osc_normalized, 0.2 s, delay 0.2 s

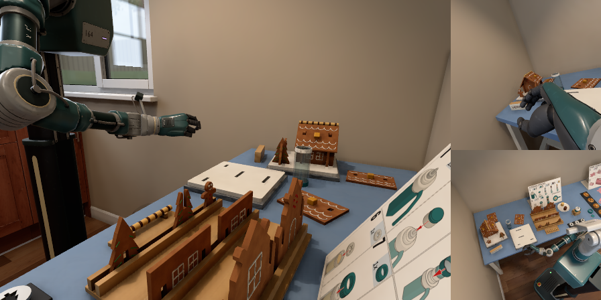R 385 110 155, 34 86 -38, 92 -21 34, 20, tips 15 28 124, 24 63 125, 6 65 125, -10 40 66, -21 39 60. Base. Camera 622 -772 308, -12 96 -25, 99 13 2

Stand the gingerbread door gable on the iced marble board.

[0.207, -0.303, -0.027, -0.113, 0.048, 0.016, 0.57, 0.000, 0.000, 0.000, 0.000, 0.000, 0.000, 0.000, 0.000, 0.000, 0.000, 0.000, 0.000, 0.000, 0.000, 0.000, 0.000, 0.000, 0.000]
